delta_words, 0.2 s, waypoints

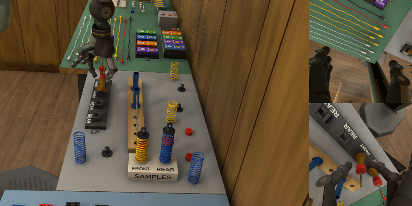R -141 540 957, -3 100 1, -85 -3 53, 36, tips 0 -28 145, 23 103 129, 0 26 147, -23 99 132. L -220 372 1343, 0 100 0, 37 0 -93, 126, tips 0 76 145, 23 -74 147, 0 -74 147, -23 -74 147. Base. Camera 1451, 5 55 83, 100 -8 0

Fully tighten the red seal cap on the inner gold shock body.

R right 4 away 6 tipnear 5 tipleft 4 close 1t500499500i500500500m500500500r500504496 L near 1 tipaway 0 B500500500
